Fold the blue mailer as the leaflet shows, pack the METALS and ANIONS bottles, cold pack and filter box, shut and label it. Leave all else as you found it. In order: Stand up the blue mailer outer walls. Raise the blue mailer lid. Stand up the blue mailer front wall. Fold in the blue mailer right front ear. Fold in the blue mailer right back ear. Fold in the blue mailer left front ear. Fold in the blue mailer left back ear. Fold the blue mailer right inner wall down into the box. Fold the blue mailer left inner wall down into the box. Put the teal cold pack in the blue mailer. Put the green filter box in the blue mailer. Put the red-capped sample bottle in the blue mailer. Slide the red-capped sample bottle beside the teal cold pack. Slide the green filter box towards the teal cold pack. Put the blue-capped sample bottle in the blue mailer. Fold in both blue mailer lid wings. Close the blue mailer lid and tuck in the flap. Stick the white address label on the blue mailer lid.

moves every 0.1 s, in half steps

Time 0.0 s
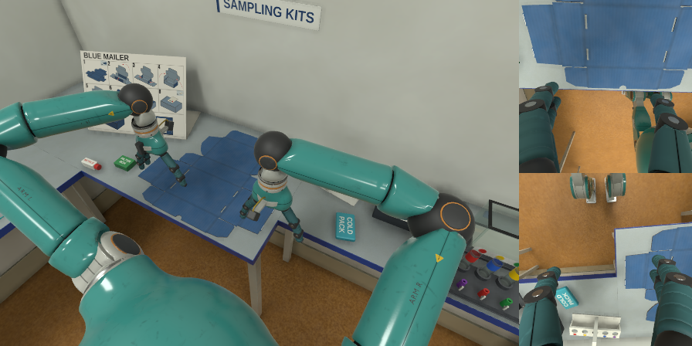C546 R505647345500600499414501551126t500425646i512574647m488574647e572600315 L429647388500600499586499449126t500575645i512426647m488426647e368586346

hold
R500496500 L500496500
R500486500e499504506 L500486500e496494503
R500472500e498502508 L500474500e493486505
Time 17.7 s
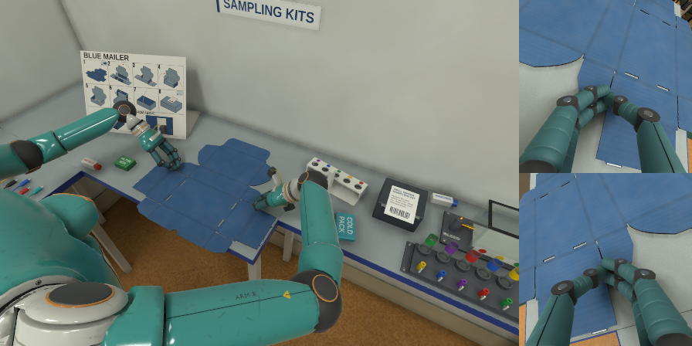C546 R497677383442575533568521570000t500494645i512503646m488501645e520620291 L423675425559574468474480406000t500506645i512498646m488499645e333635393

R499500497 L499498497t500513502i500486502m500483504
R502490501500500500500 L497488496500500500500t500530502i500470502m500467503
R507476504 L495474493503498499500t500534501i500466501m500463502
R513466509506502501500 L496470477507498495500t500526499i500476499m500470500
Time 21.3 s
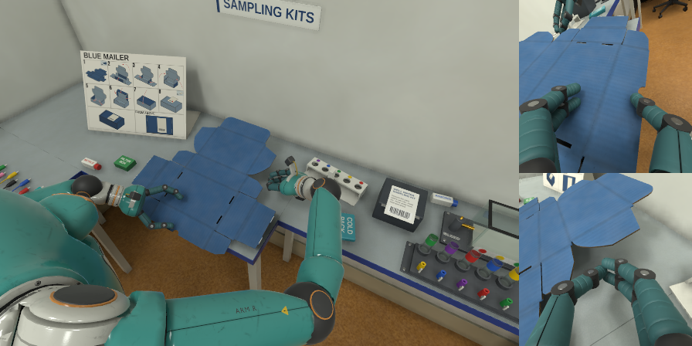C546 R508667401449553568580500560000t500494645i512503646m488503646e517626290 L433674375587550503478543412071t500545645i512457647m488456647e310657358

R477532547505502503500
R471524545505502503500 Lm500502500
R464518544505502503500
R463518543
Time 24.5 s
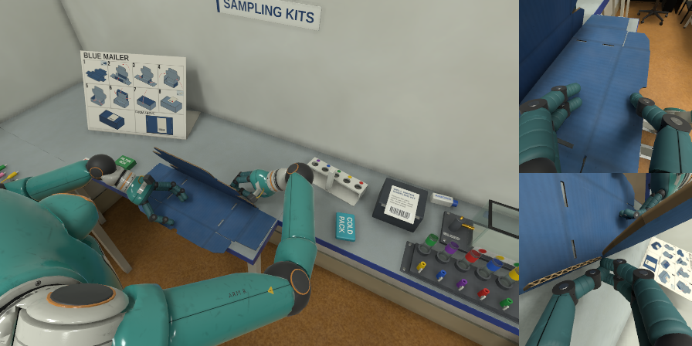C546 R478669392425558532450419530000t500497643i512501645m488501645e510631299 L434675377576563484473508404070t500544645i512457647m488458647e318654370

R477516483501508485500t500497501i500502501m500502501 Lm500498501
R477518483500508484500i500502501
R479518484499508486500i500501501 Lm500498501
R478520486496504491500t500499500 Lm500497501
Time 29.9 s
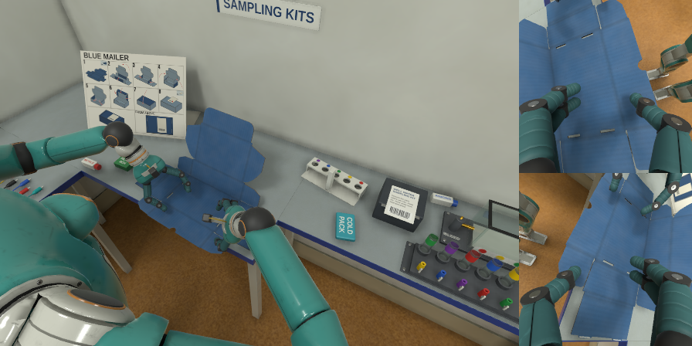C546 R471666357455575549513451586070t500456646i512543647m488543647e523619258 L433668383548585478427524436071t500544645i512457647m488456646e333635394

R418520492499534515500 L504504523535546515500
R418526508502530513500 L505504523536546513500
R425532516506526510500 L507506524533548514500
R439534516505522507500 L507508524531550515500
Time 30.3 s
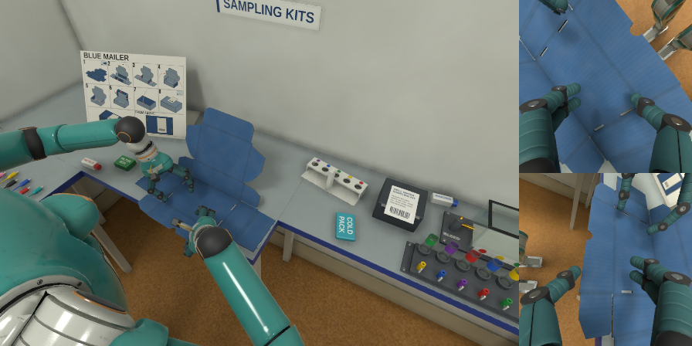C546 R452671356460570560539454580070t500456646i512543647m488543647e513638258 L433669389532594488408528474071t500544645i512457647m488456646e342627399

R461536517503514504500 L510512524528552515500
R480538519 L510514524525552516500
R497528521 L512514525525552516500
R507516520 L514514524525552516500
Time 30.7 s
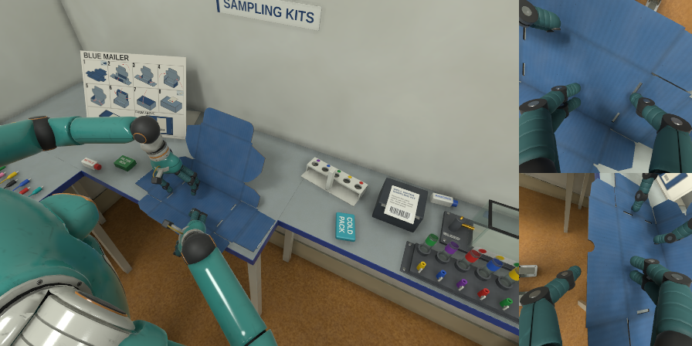C546 R445678361464568564547453575070t500456646i512543647m488543647e505647260 L435672395517599500404516522071t500544645i512457647m488456646e351621402

R509508516 L514514519524550515500
L514514517520542513500
R503500504 L509518509512528507500
R502498501 L504522505505514503500
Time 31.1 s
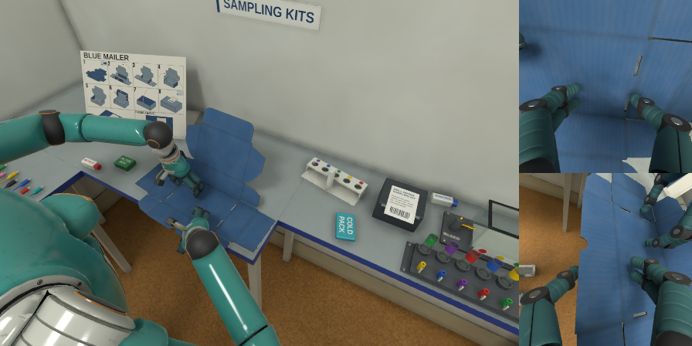C546 R446679364464568564546453575070t500456646i512543647m488543647e505647262 L438675399509599509414503551071t500544645i512457647m488456646e358618403

R503488504 L501520503
R503478506 L499518502
R507468513 L499518502
R511460517496500503500
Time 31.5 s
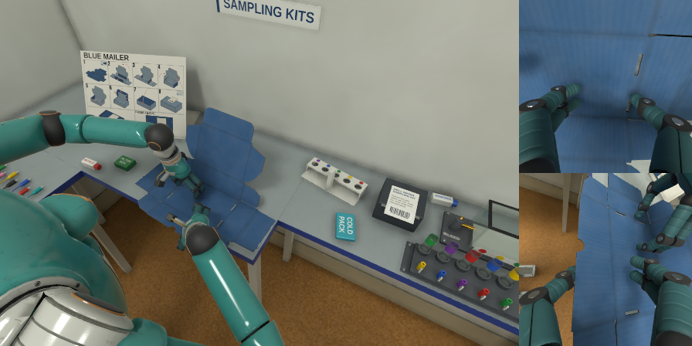C546 R447676364464568564546453575072t500454646i512543647m488543647e507645264 L438676400509599511416502554071t500545645i512457646m488456646e359618402

R516458525493500505500t500503500 Li500499501
R518458533492500507500t500505500 L497518501
R523464538490500506500t500507500 L497518501500500500500t500500501
R524470543489500508500t500508500 L496518498t500499501
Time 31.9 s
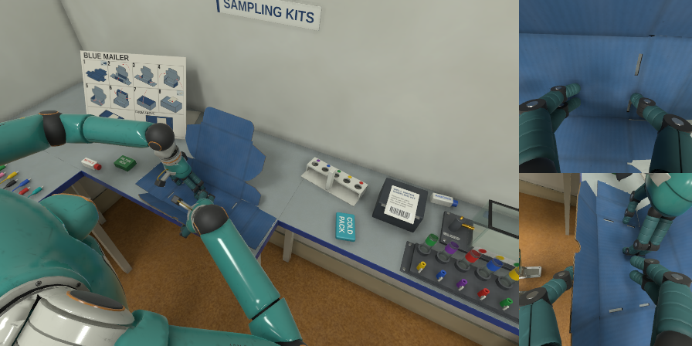C546 R451667370461571559548460578075t500451645i512543647m488543647e511640272 L438676400509599511416502554072t500545645i512457646m488456646e359618403

R527482547489502508500t500509500 Li500499502
R528492549489502508500t500509500
R529502548489500508500t500510500
R528510545489500508500
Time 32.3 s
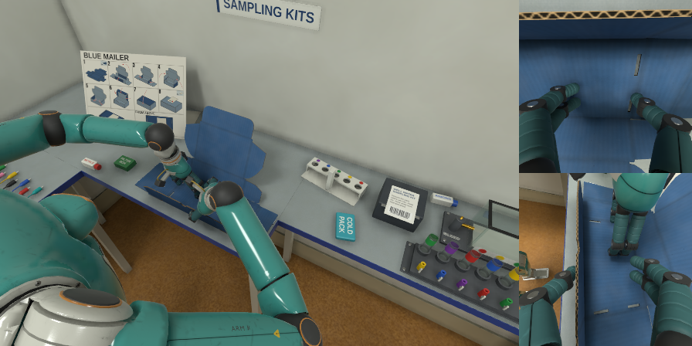C546 R455665378457573554550469581073t500453645i512543647m488543647e513636282 L438676400510599511416502554073t500546646i512455647m488456646e359618403

R525518539490502506500t500509500 Li500501501
R521524532491502504500 Lt500497500i500502500m500502500
R515524522494500503500 Lt500493500i500505500m500505500
R510518515497500501500 Lt500491500i500507500m500507500
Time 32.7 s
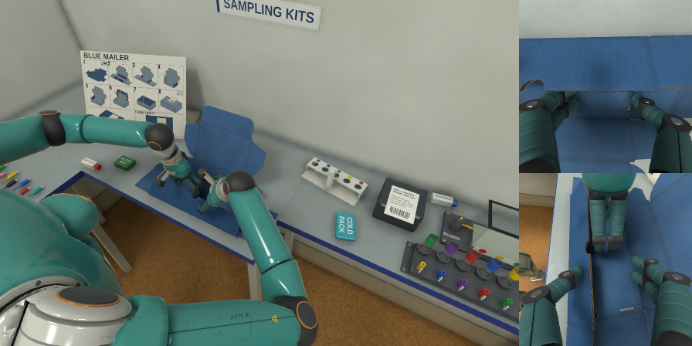C546 R459669385453574548551479583066t500459645i512543647m488543647e512636287 L438676400509599511416502554072t500545645i512454646m488458646e359618403

R507512508t500502500 Lm500505500
Rt500501500 Lt500494500i500507500m500501500
Rt500500499 Lt500496500i500506500m500498500
Rt500499500 Li500504500
R504504500 Lt500498500m500497500
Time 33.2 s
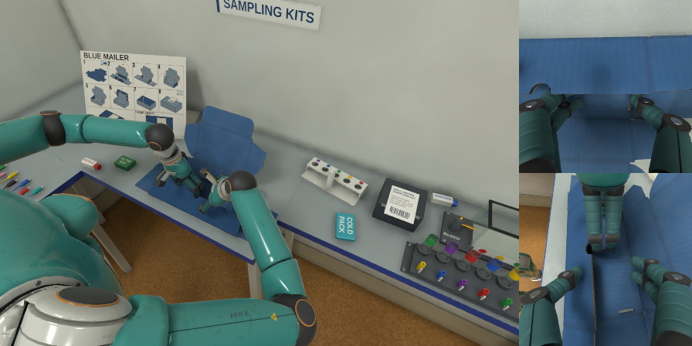C546 R460670386453574548551479583067t500459645i512543647m488543647e512636288 L438676400509599511416502554069t500544645i512455646m488461646e359618403

R508498493500496500500t500499501 Lt500499500i500503501
R511494483501494503500 Lm500498500
R516490470500492504500t500499500
R523492458499490506500 Li500502501
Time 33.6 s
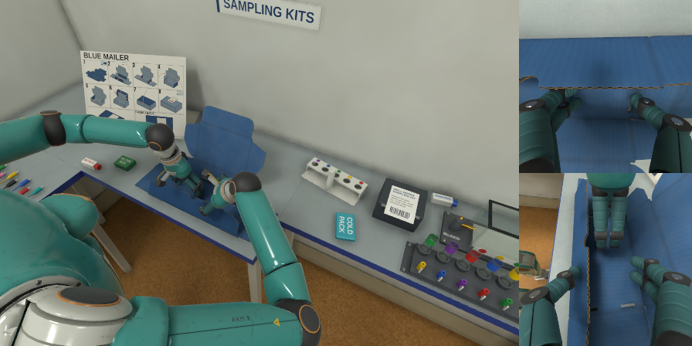C546 R461668383450574546549480585070t500456646i512543647m488543647e514635285 L438676400509599511416502554070t500544645i512455646m488459646e359618403

R527502451495492509500t500501500
R531514448492496510500 Lt500499501
R538522452490500510500t500502500
R544526458490502510500 Lm500499500
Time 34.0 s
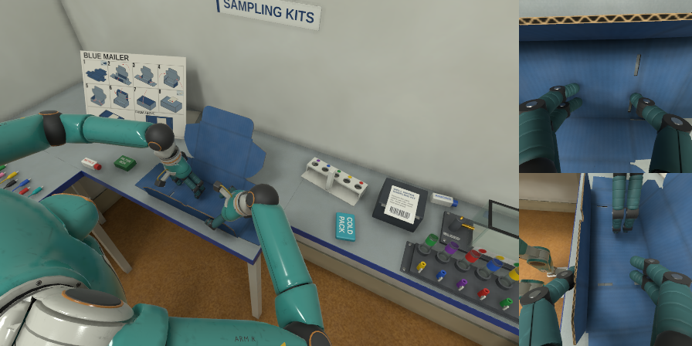C546 R468670371443572540547488587070t500456646i512543647m488543647e516633274 L438676400509599511416502554070t500544645i512456646m488458646e359618403

R548524467489506512500
R553518479489508512500t500499500
R547508498491508509500
R532498520494506506500
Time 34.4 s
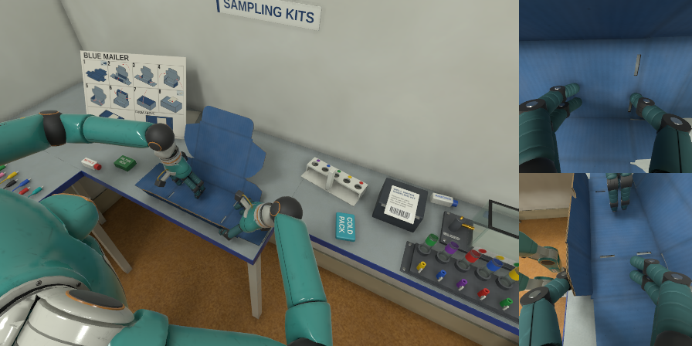C546 R477673365439570538552498586070t500456646i512543647m488543647e517632269 L438676400509599511416502554071t500544645i512456646m488458646e359618403

R516490538
R500488550500496500500t500502500
R482494554500490500500t500503500
R469500552500486500500
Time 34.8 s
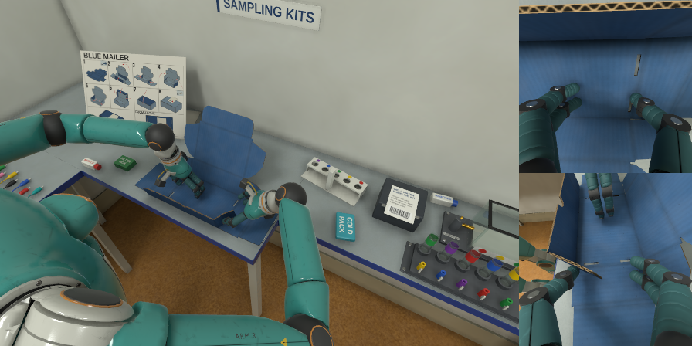C546 R479671375437569536550500587072t500453646i512543647m488543647e516632279 L439676400509599511416502554071t500544646i512456646m488458646e359618403

R455506544498482499500t500504500
R446510536498480499500
R445512525500480500500
R448510515500484500500
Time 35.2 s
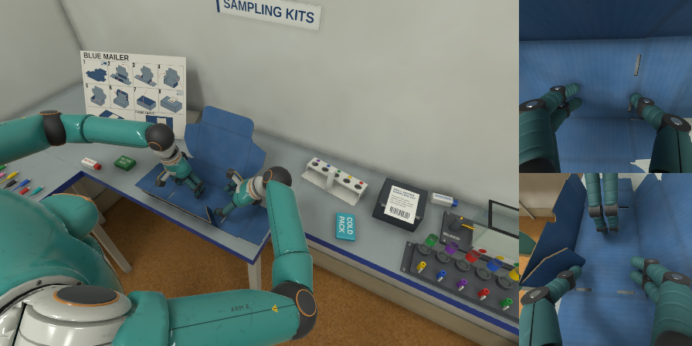C546 R468673383433569526536500593068t500457646i512543647m488543647e511634293 L438676400509599511416502554071t500544646i512456646m488458646e359618403

R459506507501490498500
R473504503501494498500t500499500
R490500501
R508498498499502502500
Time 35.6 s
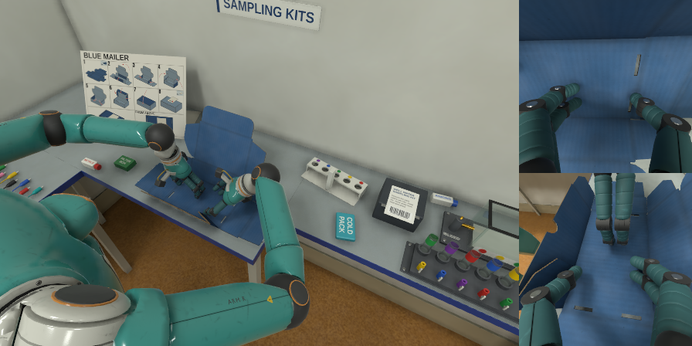C546 R462673383432570522531500595068t500457646i512543647m488543647e509635296 L438676400509599511416502554071t500544646i512456646m488458646e359618403

R534496491499508502500t500498500
R555492482500514500500
R569488474500518500500t500498500e529482447
R579488468500518500500t500498500
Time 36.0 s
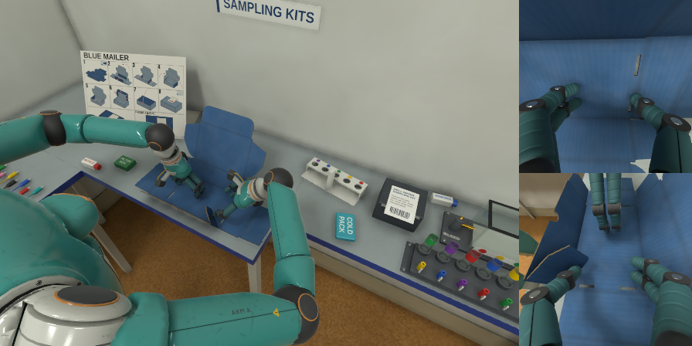C546 R472672380434570528540500592070t500456646i512543647m488543647e514633289 L438676400509599511416502554070t500544646i512456646m488458646e359618402

R587486466500512500500t500499500
R590488469500506500500
R591488488503500499500
R585492508503494499500
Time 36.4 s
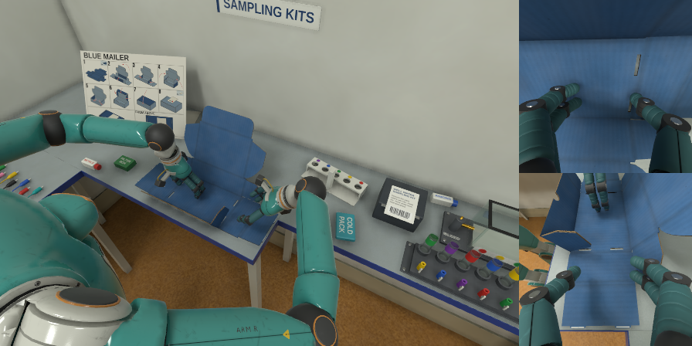C546 R490669374436569533545500589070t500455646i512543647m488543647e518628281 L438676400509599511416502554070t500544646i512456646m488458646e359617402

R569502536501490498500
R550516555500488500500
R516524554498488499500
R489526542499492497500
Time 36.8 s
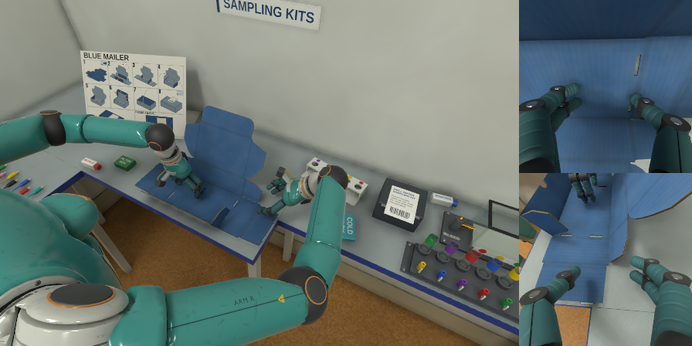C546 R503671383433569528537498593070t500455646i512543647m488543647e515625297 L438676400509599511416502554070t500544646i512456646m488458646e359617402

R466524520
R454516500
R456506480
R463496468
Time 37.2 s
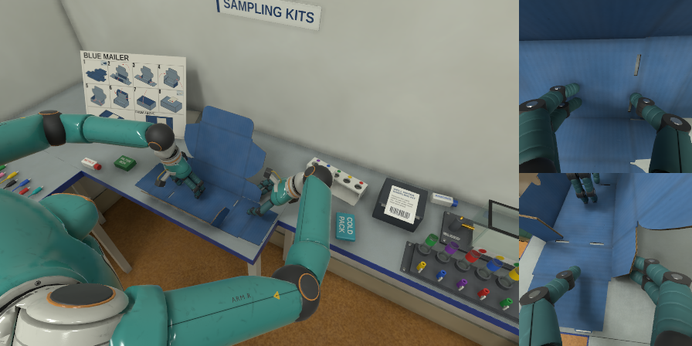C546 R494674384434570527536498593071t500455646i512543647m488543647e514628296 L438676400509599511416502554070t500544646i512456646m488458646e359617402

R461490467
R455488471
R450492484e505506473
R446498498499502502500e500506488
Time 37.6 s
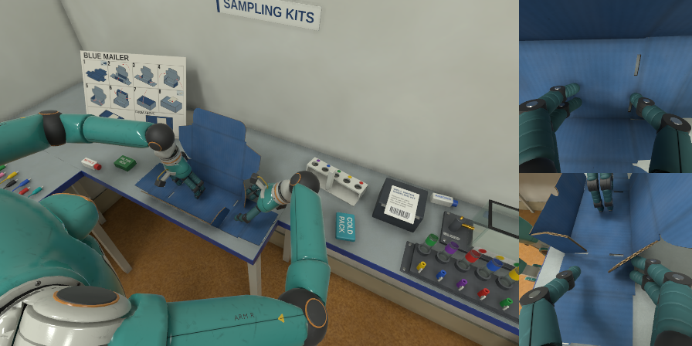C546 R485672378434570528536498593071t500455646i512544647m488543647e515630287 L438676400509599511416501554071t500544646i512456646m488458646e359618402

R444506510499506502500e493512496
R446512520500512500500i500498500
R451514530500516500500
R457512536501518503500
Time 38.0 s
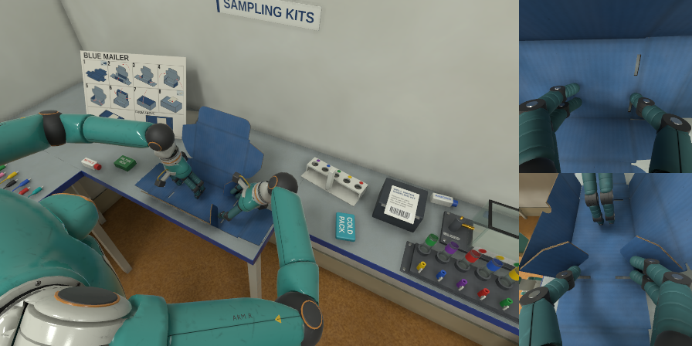C546 R474673380436570532543498590070t500455646i512543646m488543647e513633288 L438676400509599511416501554071t500544646i512456646m488458646e359618402

R467508532502514501500
R479506522500510500500
R495502509t500501500i500501500
R509500496500500500500
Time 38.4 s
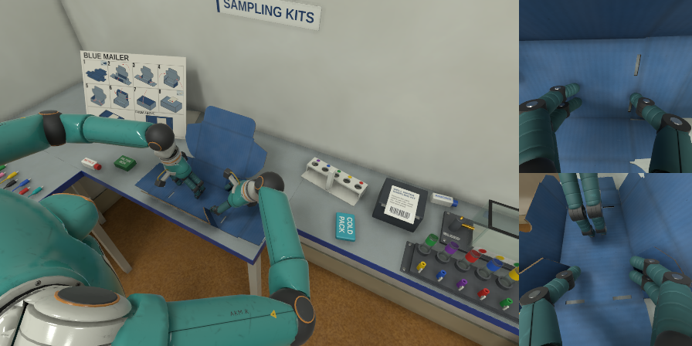C546 R468675386439569538551498586069t500456646i512542646m488542646e511635290 L438676400509599511416502554070t500544646i512456646m488458646e359618402

R528494481500494500500m500502500
R547488469500492500500
R562484461497498501500t500499500
R568484460497504501500
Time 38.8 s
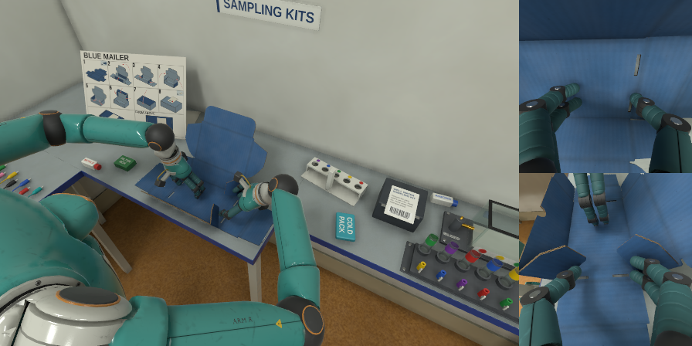C546 R477672380438570536549499587070t500456646i512543646m488544646e515633284 L438676400509599511416502554070t500544646i512456646m488458646e359618402

R555486471499508502500m500499500
R540490481499508502500
R521496491
hold
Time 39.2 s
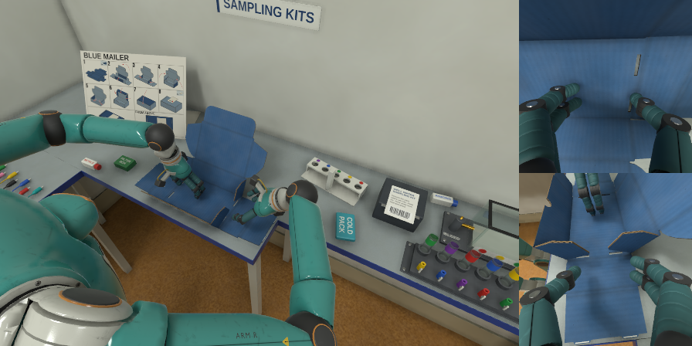C546 R487669375439569539553499585070t500456645i512543646m488543647e517630278 L438676400509599511416502554070t500544646i512456646m488458646e359618402

hold
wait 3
R499500502
hold
hold
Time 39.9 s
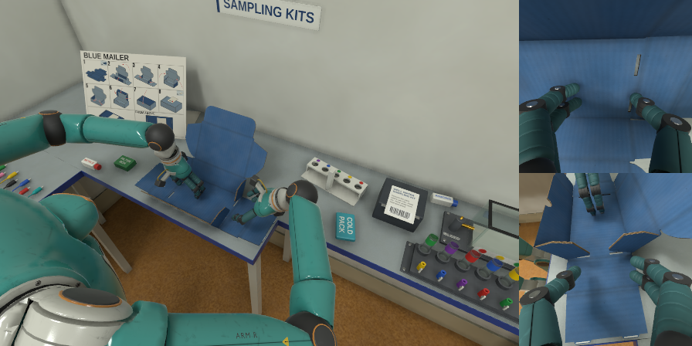C546 R486669375439569538553500585070t500456645i512543646m488543647e517630278 L438676400509599511416502554070t500544646i512456646m488458646e359618402

hold
R496482498500496496500t500505500i500495500m500495500 L494510499t500499500i500501501
R493462496502490488500 L492500502498496499500t500501500i500500501m500498501
R487444495503482479500t500501500i500499500m500499500 L491482504497494496500t500502500m500497500
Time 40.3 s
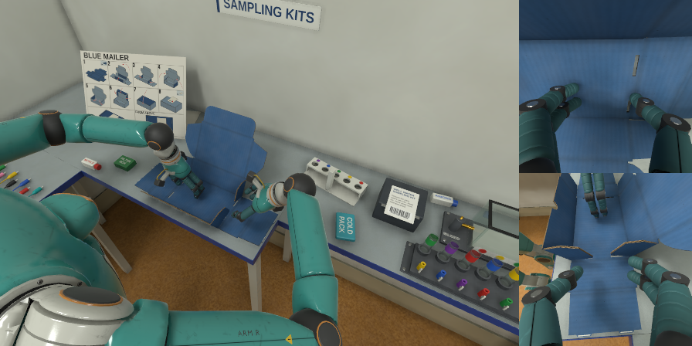C546 R486665374441572537550497587064t500459646i512540646m488540647e519628278 L438676400509599511416502554071t500544646i512455647m488457647e359618403

R479438493506474472500t500506500i500495500m500495500 L491462509497492494500i500499500
R470456500509464466500t500501500i500499500m500499500 L489454508493488492500i500499500
R462484507511458463500t500507499i500495499m500495499 L483458507489482492500t500501500
R457498513511454463500t500499500i500501500m500501500 L470462504480470487500
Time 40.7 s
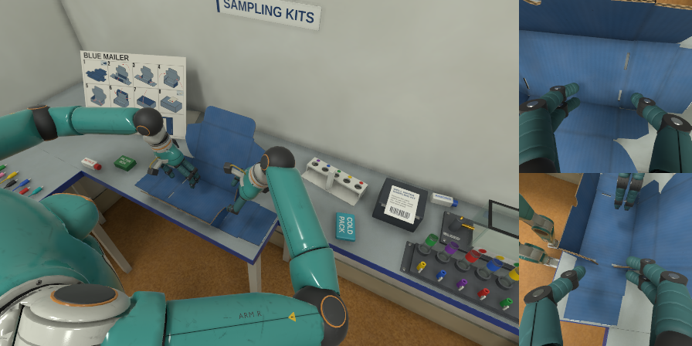C546 R479656374454584527518479596055t500464645i512536646m488536646e521621285 L435666402515599506410511542074t500546646i512455647m488455646e353615404

R456500514509454462500i500501500m500501500 L460464503473460483500
R457500515510454460500 L453468499469454481500
R457500515512454461500t500499500 L454468497468452480500
R463504518510454465500 L456474497467454482500
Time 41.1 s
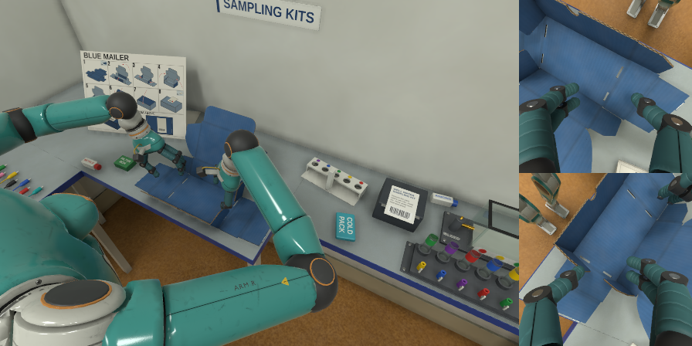C546 R470656378472594522476471593059t500461646i512538646m488538646e519617298 L425658401530595491405530504074t500546646i512455647m488455646e337616404

R466512520508452465500 L456482497466454483500e422506485
R473522524502450467500 L463494493466454488500
R477528526499448468500 L466502491463454489500
R478532527498448470500 L469506490463456489500
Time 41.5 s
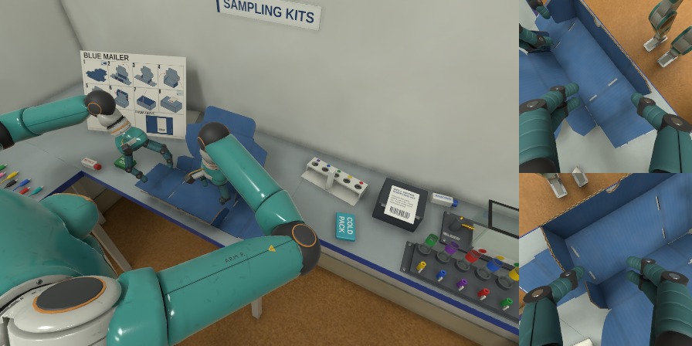C546 R465661383489598516437481575059t500461645i512538646m488538646e513614311 L417656399544587479414535463074t500546646i512455647m488455646e321619400

R479534525497448469500 L469508490462456491500
R481534526497452471500 L470508488462454491500
R483536523499460477500 L472512489462456491500
R488544514500476484500 L478524490463460493500
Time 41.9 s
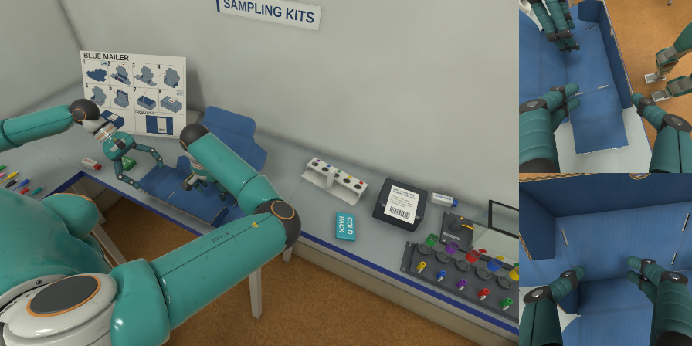C546 R461669388504599513413497550059t500461645i512538646m488538646e506613321 L411658396558577473435523428074t500546646i512455647m488455646e308623392

R494550506499490493500 L486538492465464497500
R499546502501496498500 L496552495469468499500
R500536500 L502562496472474501500
R498524499500500500500 L505552496478482502500
